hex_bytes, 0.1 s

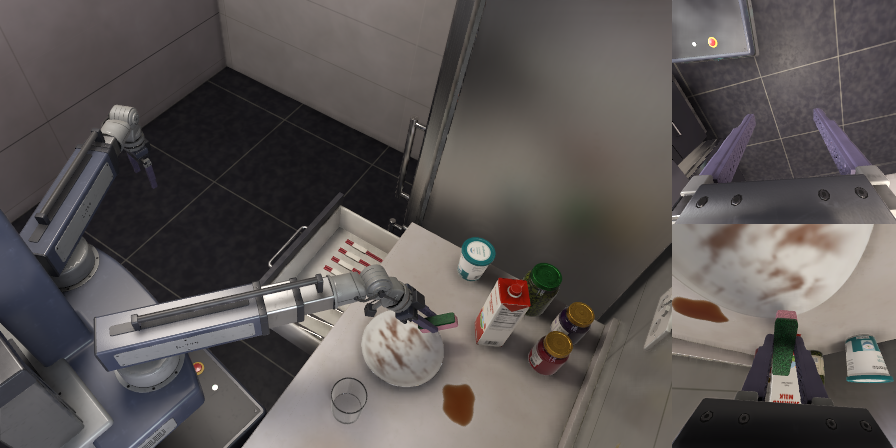R 293 1172 599, 67 74 -2, 3 -1 100, 26. L -535 1233 1108, 0 100 0, -73 0 69, 80. Camera 1422, 4 79 61, 100 -5 0

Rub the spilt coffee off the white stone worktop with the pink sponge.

7987498648A57EF8A3CB7800800800800800800000
